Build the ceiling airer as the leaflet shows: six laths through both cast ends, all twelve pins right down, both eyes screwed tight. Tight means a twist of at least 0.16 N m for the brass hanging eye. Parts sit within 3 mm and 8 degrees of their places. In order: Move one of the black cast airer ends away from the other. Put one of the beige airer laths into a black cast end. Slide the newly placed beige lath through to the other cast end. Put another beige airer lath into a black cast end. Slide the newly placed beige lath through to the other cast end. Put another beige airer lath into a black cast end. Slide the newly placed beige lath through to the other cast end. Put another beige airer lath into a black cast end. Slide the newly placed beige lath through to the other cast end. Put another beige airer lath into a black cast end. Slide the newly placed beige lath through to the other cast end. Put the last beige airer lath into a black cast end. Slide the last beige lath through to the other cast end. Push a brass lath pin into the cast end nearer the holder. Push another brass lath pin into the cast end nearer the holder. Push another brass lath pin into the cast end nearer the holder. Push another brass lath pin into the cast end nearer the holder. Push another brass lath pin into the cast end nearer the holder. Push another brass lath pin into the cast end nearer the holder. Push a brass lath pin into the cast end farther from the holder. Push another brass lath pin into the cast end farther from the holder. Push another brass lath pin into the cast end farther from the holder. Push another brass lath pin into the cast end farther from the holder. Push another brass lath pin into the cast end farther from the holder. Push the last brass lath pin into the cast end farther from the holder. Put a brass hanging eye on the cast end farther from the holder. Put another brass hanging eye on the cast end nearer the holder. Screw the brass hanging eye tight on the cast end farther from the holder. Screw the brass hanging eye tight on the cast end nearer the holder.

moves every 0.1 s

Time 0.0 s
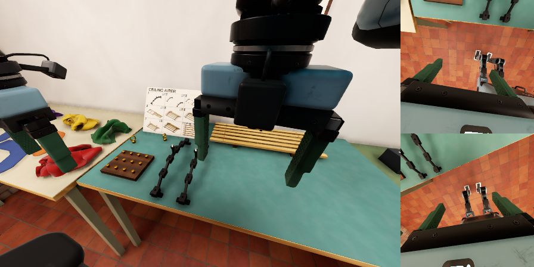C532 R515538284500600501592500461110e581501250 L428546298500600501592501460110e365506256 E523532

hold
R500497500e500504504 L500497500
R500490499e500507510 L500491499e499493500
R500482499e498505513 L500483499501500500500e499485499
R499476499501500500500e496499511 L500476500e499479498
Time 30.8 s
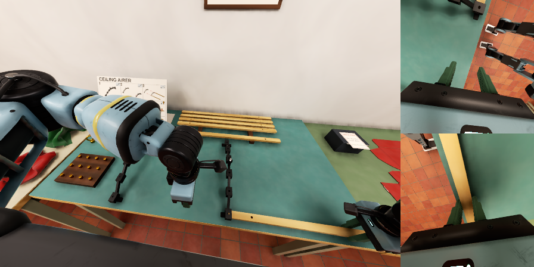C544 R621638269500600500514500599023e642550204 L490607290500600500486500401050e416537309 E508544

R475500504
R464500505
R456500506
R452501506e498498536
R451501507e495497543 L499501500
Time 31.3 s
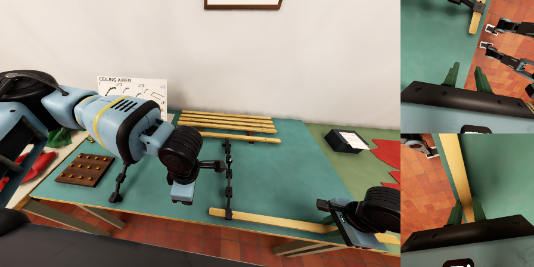C544 R602639272500600500514500599023e642550217 L490607290500600500486500401036e416537309 E508544

R451500507e492499545 L493507501
R450500506e489502546 L485513502
R450501507500499501500e484504549 L477520503
R450501507e481504549 L471525503
R450500506e477505549 L467528504
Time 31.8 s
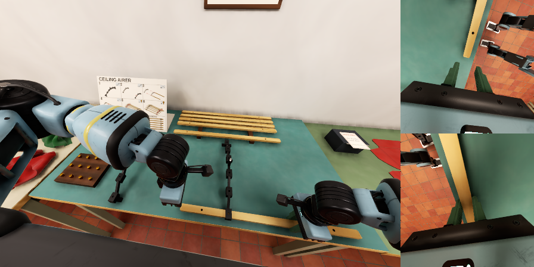C544 R575639277500600500514500599023e635551243 L481615292500600500486499401036e407541307 E508544

R450500506 L465529504
R451501506 L467528504
R455500506 L471525504
R464501504 L477520503
R474500503 L483514502
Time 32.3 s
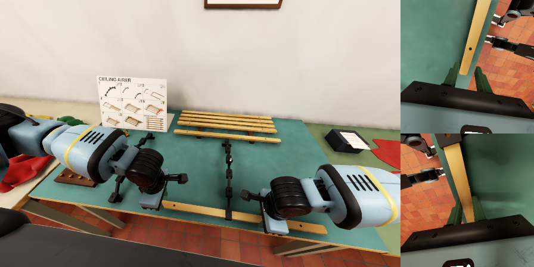C544 R551639280500600500514500599023e620555265 L465629294500600499486499401036e392549299 E508544

R487500501 L492507501
hold
hold
hold
R500500499 L500509500501501500500e501502501
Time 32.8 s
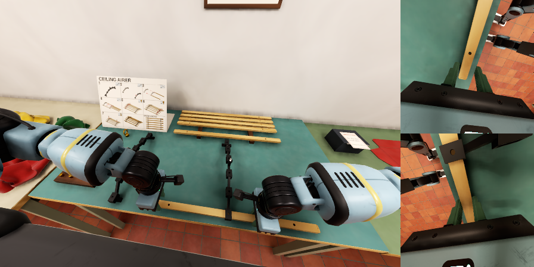C544 R547639281499600500514500599023e618556268 L462631294500600499486499401036e390550298 E508544

L500517501501503500500e504506502
L500520501e504509502
L500518501e503508502
L500511500e502506501
hold
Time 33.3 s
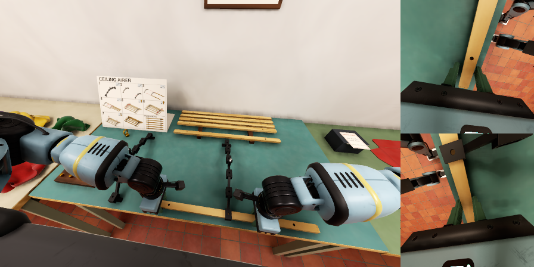C544 R547639281499600500514500599023e618556268 L463640294500600500483500401036e392554299 E508544

hold
R500500499500499500510 L500499500500500499464
R500500499500499500509
L500500500500500500500
hold
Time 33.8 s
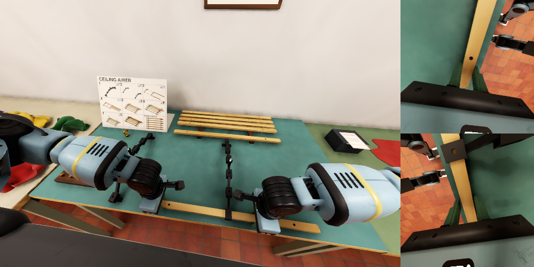C544 R547639281500600500513500599032e618556268 L463640295500600500483500401023e391554299 E508544

R500500501
hold
hold
hold
R500488500 L490500501
R501478504e502484500 L479500502
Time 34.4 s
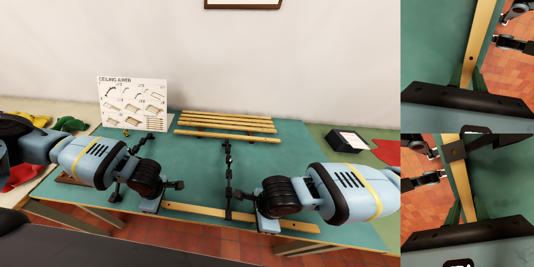C544 R547638281499600500513500599032e618555268 L461640295500600500483500401023e390553298 E508544

R502478520e500481502 L470500503500499500500
R503484538 L466500503
R504488549 L465500504
R506491552 L466500503500499500500
R506491552 L469499503
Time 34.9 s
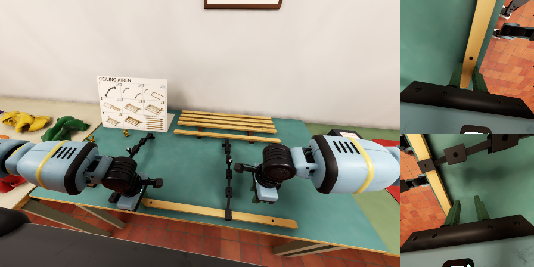C544 R550629300500600500513500599032e616549271 L444640296501600500484500401023e374551285 E508544

R505490553e485494513 L473499503
R504491553500501500500e483494514 L476500504
R505491554e480497515 L480500503
R505492552e478500515 L489500502
R505492552e475502516 L496500501
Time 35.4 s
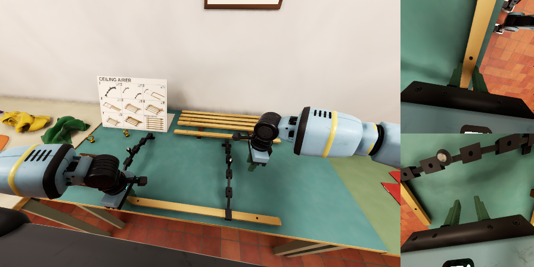C544 R553624329500600499514501599032e606547279 L432640298500600500484500401023e366550276 E508544

R505492553501500500500e472503517
R505492552e468504517
R505491548e465504516
R504492544e462505515
R504496536
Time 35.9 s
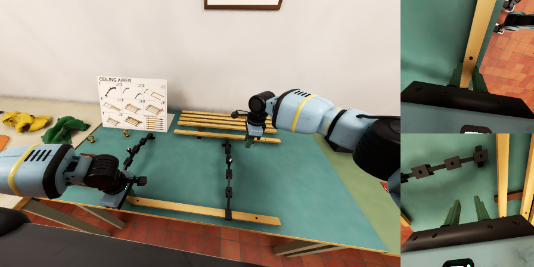C544 R556620356500600499514501599032e588549288 L432640298500600500484500401023e366550276 E508544

R503497528
R502497517
hold
R501500501
hold
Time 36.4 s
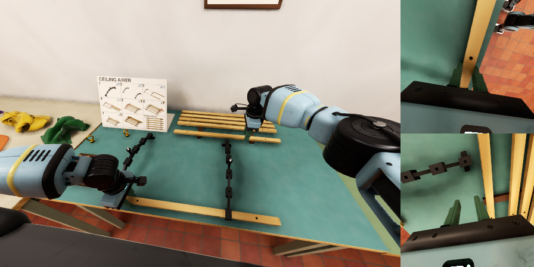C544 R557618363500600500514500599032e578551291 L432640298500600500484500401023e366550276 E508544

hold
L499500500
L496499501
L493499501
L491500501
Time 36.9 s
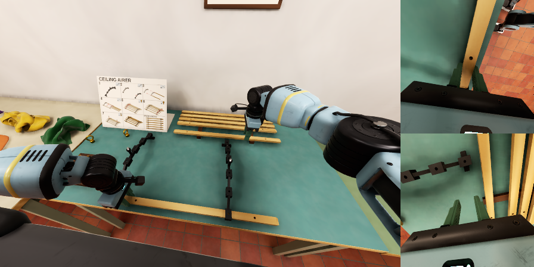C544 R557618364500600500514500599032e578551291 L430639298500600500484500401023e365550274 E508544

L488500502
L486500502
L485500502
L484500502
L488500502
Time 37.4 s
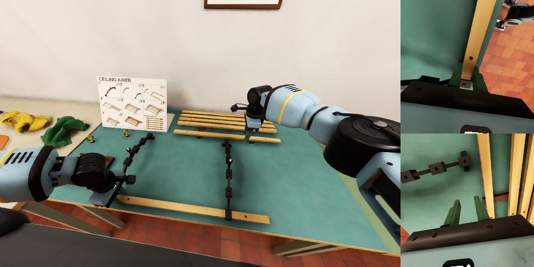C544 R557618364500600500514500599032e578551291 L422639300500600500484500401023e361550268 E508544

L495500501
hold
hold
L500500500500499500510
hold
hold
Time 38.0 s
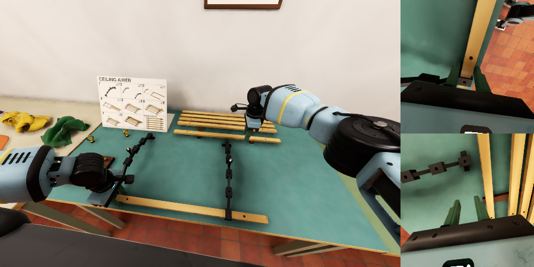C544 R557618364500600500514500599032e578551291 L421639300500600500484500401033e360550266 E508544

hold
hold
hold
L509500499
L518500497
L525500497
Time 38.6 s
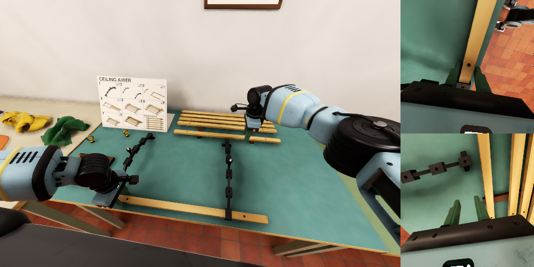C544 R557618363500600500514500599032e578551291 L427639299500600500485500401033e362550270 E508544

L527500497
L524500496
L518500497
L510499499
hold
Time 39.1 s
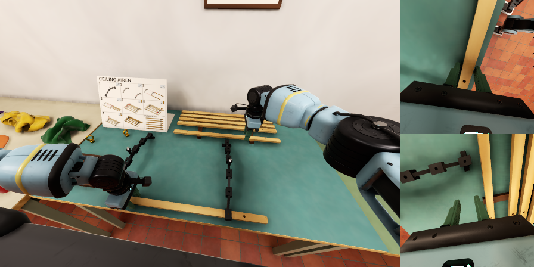C544 R557618363500600500514500599032e578551291 L436639298500600500485500401033e368551279 E508544

hold
hold
L500500500500500500467
hold
hold
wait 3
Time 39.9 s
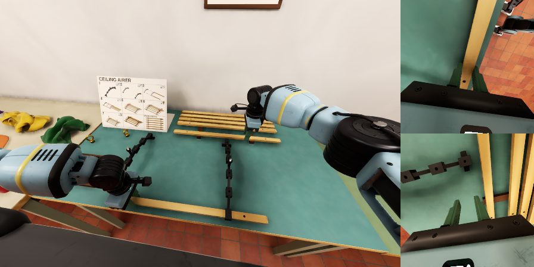C544 R557618363500600500514500599032e578551291 L436639298500600500485500401023e368551279 E508544

L491500501e496496494
L482500502
R499500500 L477500503
L477501503
L479500503
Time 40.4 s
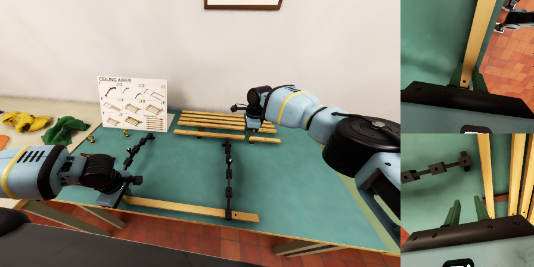C544 R557619364500600500514500599032e577552291 L428640299500600500484500401023e363550272 E508544

L481500503
L489500502
L496500501
hold
hold
L499500500
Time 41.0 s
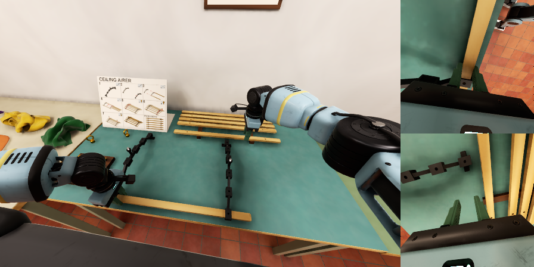C544 R557619364500600500514500599032e577551291 L422640300500600500484500401023e361550267 E508544

L498500500
hold
hold
hold
L500500501500500500511
hold
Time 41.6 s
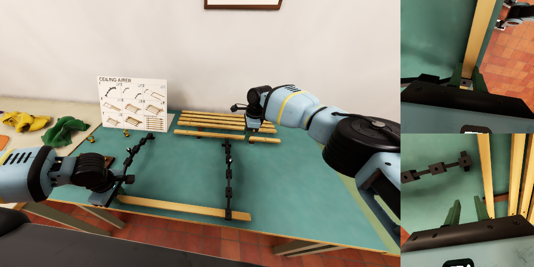C544 R557619364500600500514500599032e577551291 L422640300500600500484500401028e361550267 E508544

hold
hold
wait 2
L500491499
L500481499
L504471499
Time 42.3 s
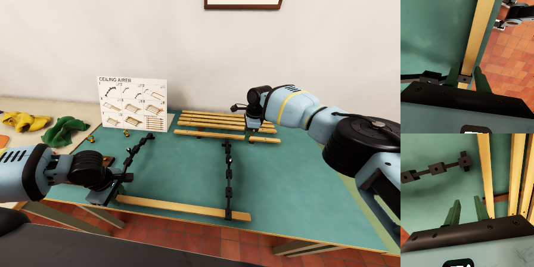C544 R557619364500600500514500599032e577551291 L422636300500600500485500401034e360550265 E508544

L510466499
L518469498
L523475497e509490517
L521482497
L515487497
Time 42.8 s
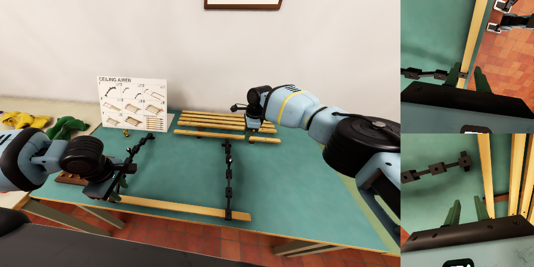C544 R557619364500600500514500599032e577551291 L431620298500600500485500401034e362545269 E508544

L508493499
hold
hold
hold
B504500500
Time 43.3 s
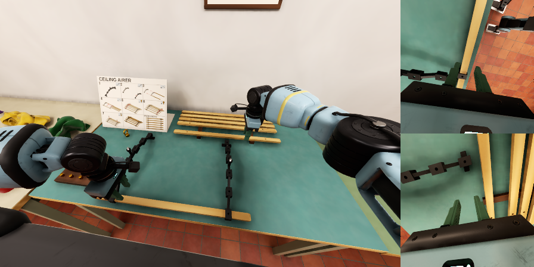C544 R557618364500600500514500599032e578551291 L433619298500600500485500401034e363544271 E508544

B513500500
B526500500
B539500500
B550500500
B557501500
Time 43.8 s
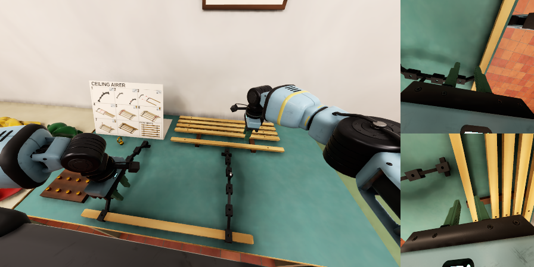C544 R557619364500600500514500599032e577551288 L433619298500600500485500401034e362544268 E508544

B561501500
L500500500 B562500501
B558500501
B551500500
B543501500
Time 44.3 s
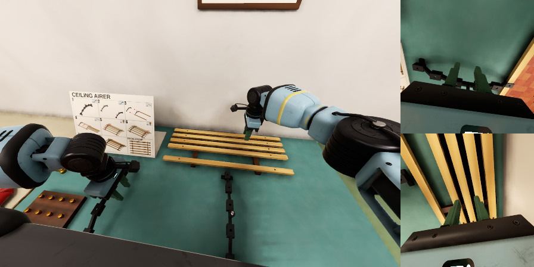C544 R557619363500600500514500599032e577551288 L433619298500600500485500401034e362544268 E508544

B531501500
B518500500
hold
hold
hold
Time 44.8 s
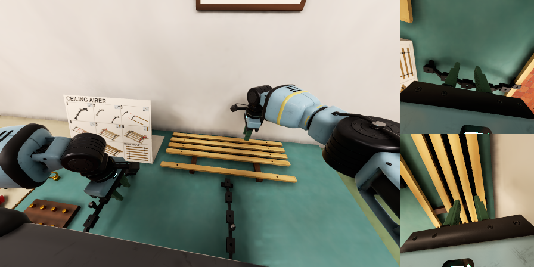C544 R557618364500600500514500599032e577551291 L433619298500600500485500401034e363544271 E508544

hold
hold
hold
hold
hold
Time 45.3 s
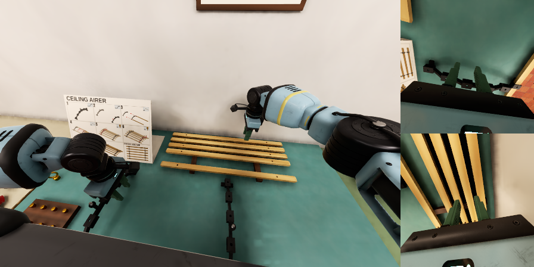C544 R557618364500600500514500599032e577551291 L433619298500600500485500401034e363544271 E508544

hold
R500512500
R501523500
R501527500
R501523501
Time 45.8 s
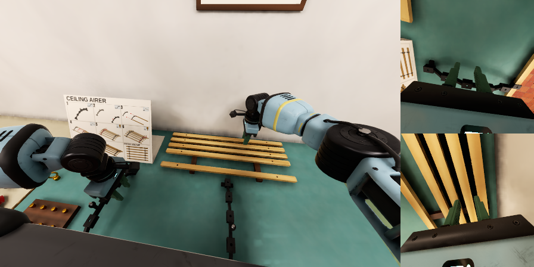C544 R557627364500600500514500599032e576556291 L433619298500600500485500401034e363544271 E508544

R500514500
R500505500
hold
hold
R500509500
R499518500500499500500
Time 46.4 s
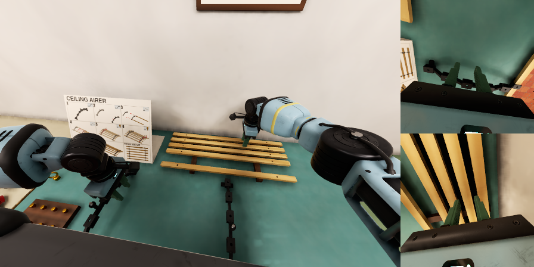C544 R558631364500600500514500599032e574559291 L433619298500600500485500401034e363544271 E508544

R499522500
R500518500
R500511500
hold
hold
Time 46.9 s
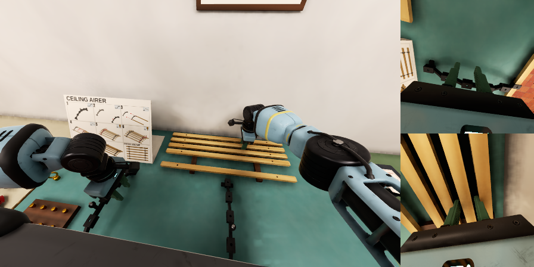C544 R557639364500600500513500599032e570564290 L433619298500600500485500401034e363544271 E508544

hold
R500500500500500500468
hold
hold
hold
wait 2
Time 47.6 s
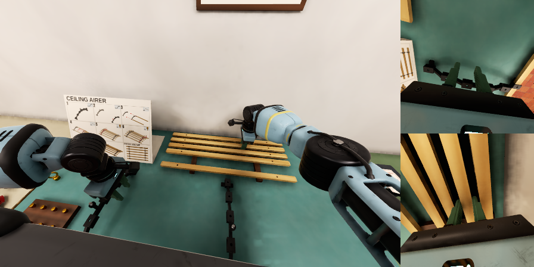C544 R557639364500600500513500599023e570564290 L433619298500600500485500401034e363544271 E508544

R500495500 L500500500500500500516
R500489499
R501480499
R503475496
R508481487e535480495
